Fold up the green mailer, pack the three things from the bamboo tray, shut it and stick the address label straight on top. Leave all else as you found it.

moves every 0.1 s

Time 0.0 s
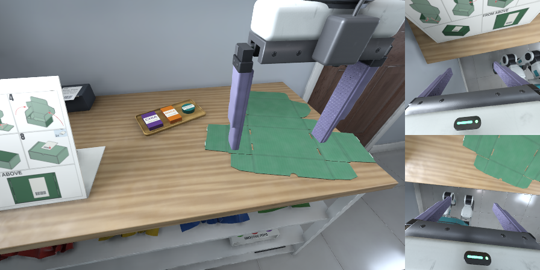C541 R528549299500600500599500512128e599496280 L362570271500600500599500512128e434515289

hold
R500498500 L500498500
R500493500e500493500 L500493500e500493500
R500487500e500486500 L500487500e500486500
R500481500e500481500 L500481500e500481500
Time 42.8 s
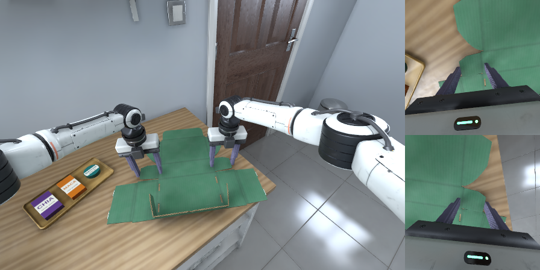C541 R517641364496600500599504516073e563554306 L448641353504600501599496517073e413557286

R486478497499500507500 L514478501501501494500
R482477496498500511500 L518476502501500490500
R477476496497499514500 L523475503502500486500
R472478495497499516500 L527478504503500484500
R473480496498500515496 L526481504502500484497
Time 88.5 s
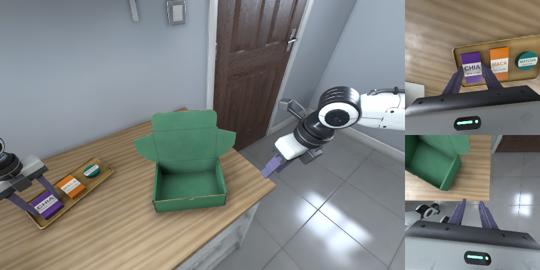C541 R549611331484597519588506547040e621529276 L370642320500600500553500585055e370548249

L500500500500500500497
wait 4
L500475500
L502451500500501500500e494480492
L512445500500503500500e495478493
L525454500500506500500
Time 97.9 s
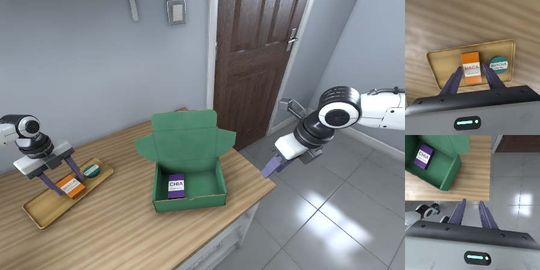C541 R549611331484597519588506547040e621529276 L381642337501600499553500585063e382552266

L500504500
hold
L499500500500500500497
hold
L500500500500500500497
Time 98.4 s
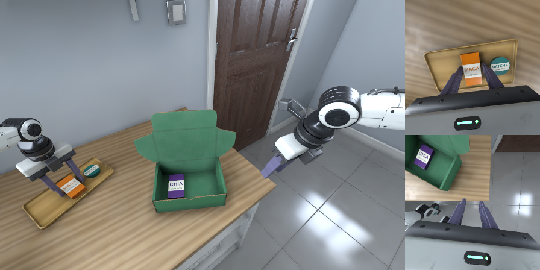C541 R549611331484597519588506547040e621529276 L380643338501600500553500585060e382553266

hold
L500500500500500500497
L500500500
L500500500500500500497
hold
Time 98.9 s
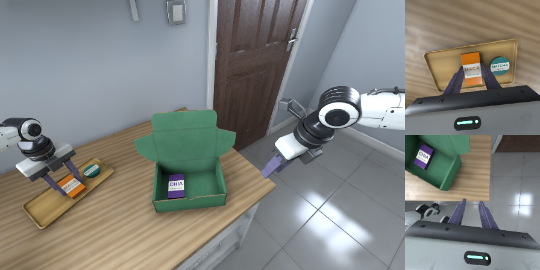C541 R549611331484597519588506547040e621529276 L380643338501600500553500585051e382553266

L500500500500500500497
hold
L500500500500500500497
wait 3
L500473500e494484496
L502448500500502500500e489473491
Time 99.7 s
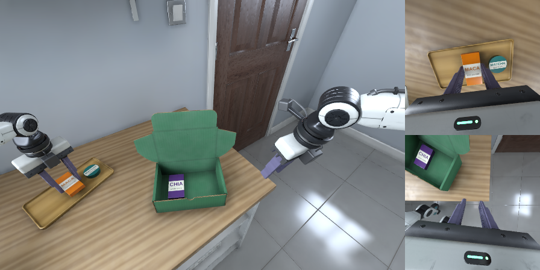C542 R549612331484597519588506547040e621530276 L381636338500600500553500585049e381550265

L513443497500509500500e489474490
L526455494500518500500e492479493
L535472493500525500500
L540488491499528500500
L541496490499530500500
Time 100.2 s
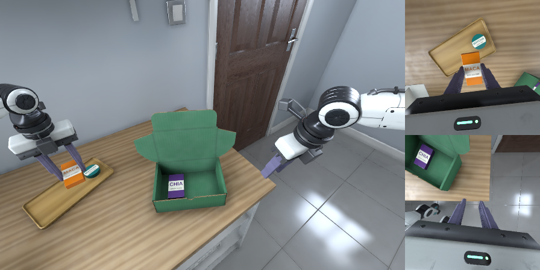C541 R549611331484597519588506547040e621529276 L397619334500600500583500556049e377540262

L542498491500531500500
L543498491500530500500
L543498491500530499500e506497508
L543497490499530499500e508496510
L542497490499530500500e510498511
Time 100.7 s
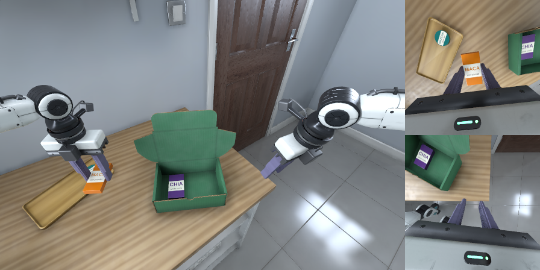C541 R549612331484597519588506547040e621529276 L421618329500600500600500500049e380540265

L542498491500530500500e511499512
L542498492500530499500e513499514
L544499493500530499500e517500517
L547499495500530500500e522500520
L552500499500530500500e529501524
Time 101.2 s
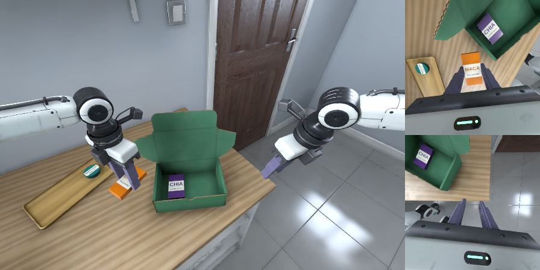C541 R549612331484597519588506547040e621529276 L446617325500600500583500444049e389539274

L556501504500529499500e536502526
L558502507500529499500e542502527
L559503509500529500500
L560503510500528500500
L561503510500528499500
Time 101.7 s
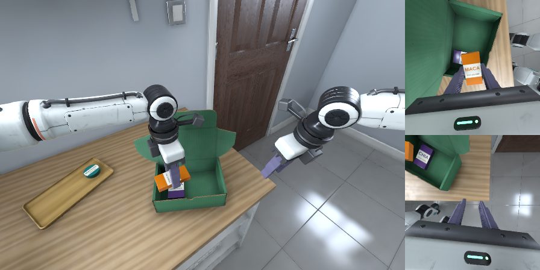C541 R549611331484597519588506547040e620529276 L479618330500600499541499409049e413541288

L559503510501528499500
L553503509501526500500e551503508
L533502506501516500500e533499504
L513501503501506499500
hold
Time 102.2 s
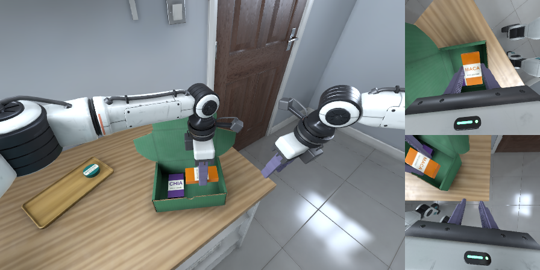C541 R549610331484597519588506547040e621529276 L498619333500600500510500401049e435542293

hold
hold
hold
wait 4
L499500500
hold
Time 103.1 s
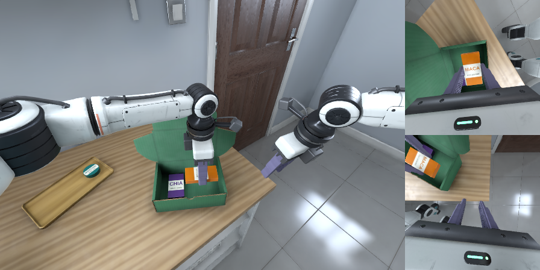C541 R549611331484597519588506547040e621529276 L498619333501600500511500401049e434542293

hold
hold
L501521501
L501542501
L501548500
L501542501
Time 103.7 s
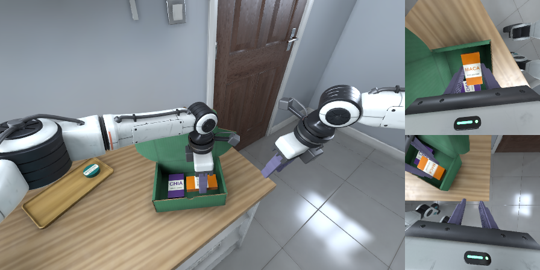C541 R549611331484597519588506547040e621529276 L498633333501600500510500401049e437550292

L500530500
L500517500e503505498
L500508500
L500504500
hold
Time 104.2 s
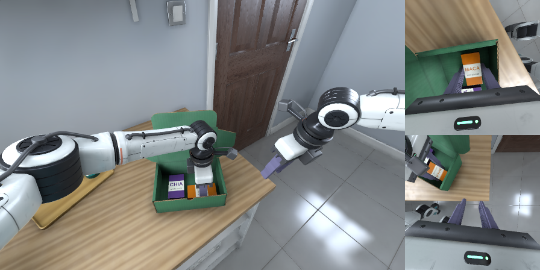C541 R549612331484597519588506547040e620530276 L498644333501600500510500401049e439556291

hold
L500500500500499500509
L500500500
hold
hold
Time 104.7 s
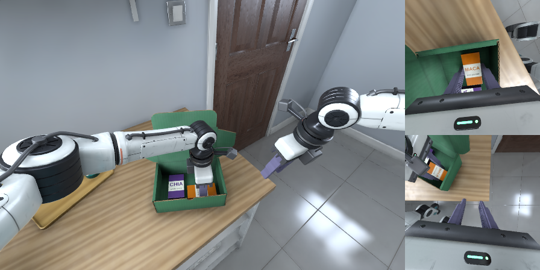C541 R549612331484597519588506547040e620530276 L498644333500600500511500401049e439556291

hold
hold
L500496500
L500475500
L499453500
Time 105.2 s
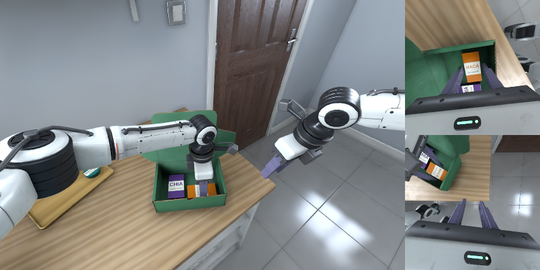C541 R549612331484597519588506547040e621530276 L498636333501600500511500401058e438554292

L496444499500499500500
L489448498500497500503e483471502
L471467495501491500500e467478498
L453487492501485499506e448488491
L444497490501482498500
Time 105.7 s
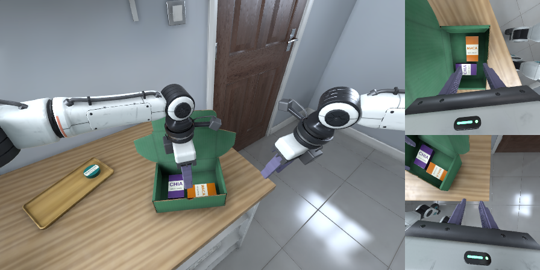C541 R549612331484597519588506547040e621529276 L482617330502600503528502404064e421541291

L442499490501481498503
L443499490501482498500
L443499490501482498503
L443499493501481498500e456497471
L444499498501481498500e461495470
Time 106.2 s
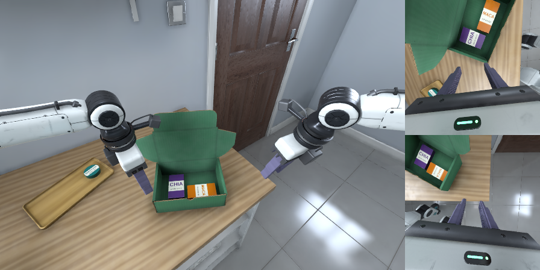C541 R549612331484597519588506547040e621530276 L451617326505600507560503420070e391540276

L445499506501481499500
L445500513501481499500
L447501521501482498500
L449501525501482498500
L450503527502482499500
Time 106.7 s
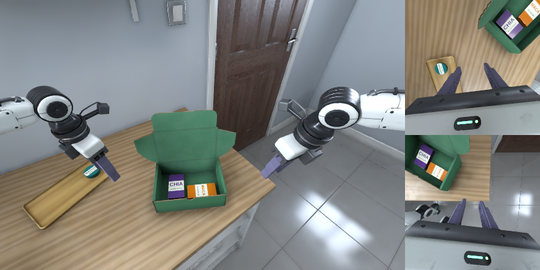C541 R549612331484597519588506547040e621530276 L421617336505599511585502447070e379541265

L450506528502482499500
L452512529502481499500e502504502
L455516530502481499500e507505508
L457519529502482499500
L461519526502484499500
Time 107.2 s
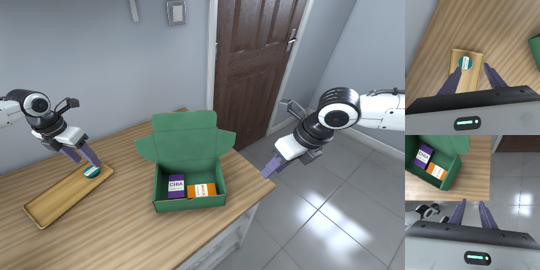C541 R549612331484597519588506547040e620530276 L395625351504599515598500479070e381545267

L476512517502490500500
L491505508
hold
L500500501501500500500
hold
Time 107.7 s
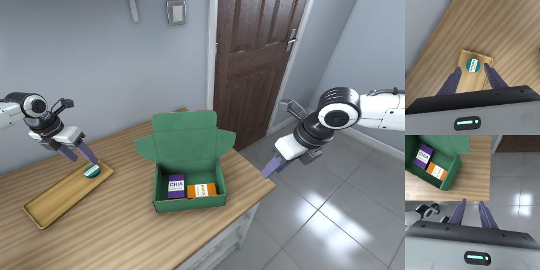C541 R549612331484597519588506547040e620530276 L391627354503598517599500485070e384547269

hold
hold
hold
L500514498
L500528497
L500529497
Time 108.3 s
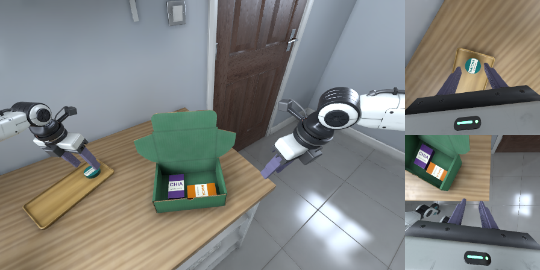C541 R549612331484597519588506547040e621530276 L391635353503599517599500485070e384550269

L500523498
L500520499
L500518500
L500511501
hold
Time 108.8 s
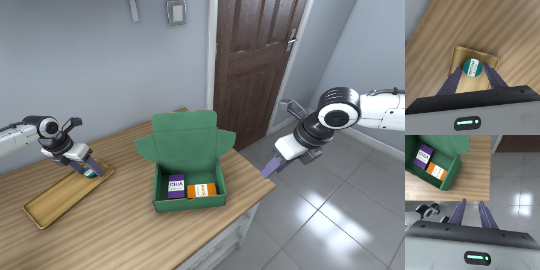C541 R549612331484597519588506547040e621530276 L391644353503598517599500485070e386555270

hold
L501499500500500500495
hold
L500500500
L500500500500500500495
hold
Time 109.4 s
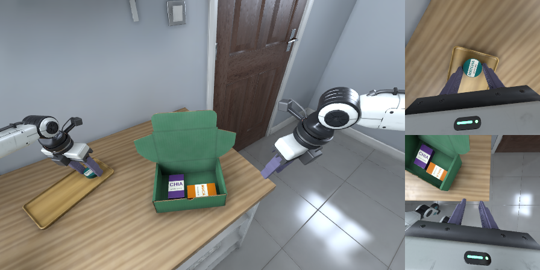C541 R549612331484597519588506547040e621530276 L391643353503598517599500485061e386555270

L500500500500500500495
hold
L500500500500500500495
hold
L500500500500500500495
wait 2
L500473500e493483497
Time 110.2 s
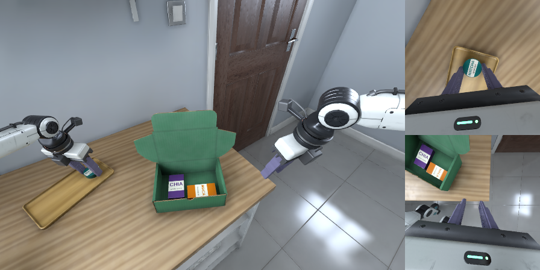C541 R549612331484597519588506547040e621529276 L391642353503599517599500485055e386555270

L502447498e486471492
L512442491500499500500e484471488
L526453483499497500500
L539470476499496500500
L548485471499496500500
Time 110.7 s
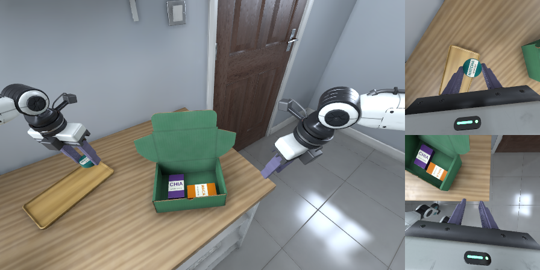C541 R549612331484597519588506547040e620529276 L404618345501598518599501490055e379542264

L553494469500496499500
L555497469500496499500e500494501
L556499470499496499500
L557500472499495499500
L558501479499495499500
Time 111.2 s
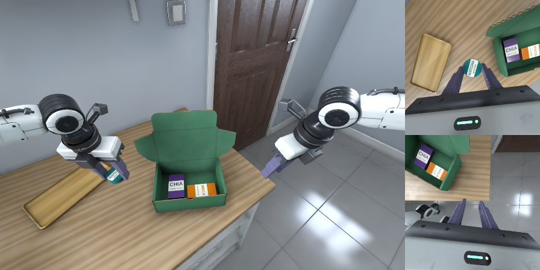C541 R549611331484597519588506547040e621529276 L435616329500598518600500498055e380540265

L560501488499496500500
L560502502500497500500e538501535
L559502515500497499500e544500535
L557502523500497499500e550503533
L557503526500497499500e554504529
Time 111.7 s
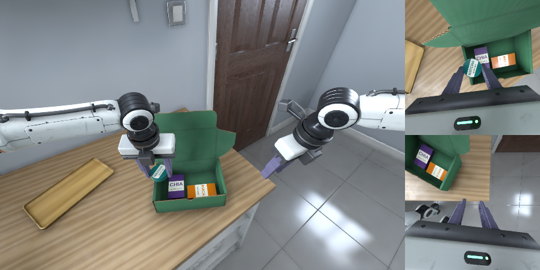C541 R549612331484597519588506547040e620530276 L468618335499599516600500505055e402542283

L557503527501497499500
L557502527501497500500
L555502526501497500500
L550502524501497499500
L531501515
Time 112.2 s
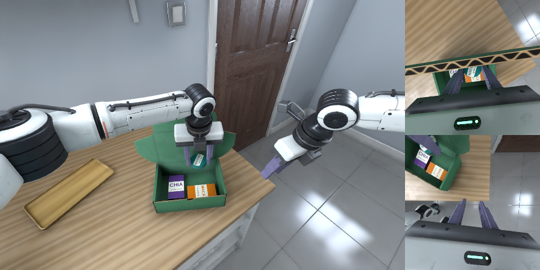C541 R549613331484597519588506547040e620530276 L497620348498599516599500511055e435545293

L511500507
L501500503
L499500501501500500500
L500500501
hold
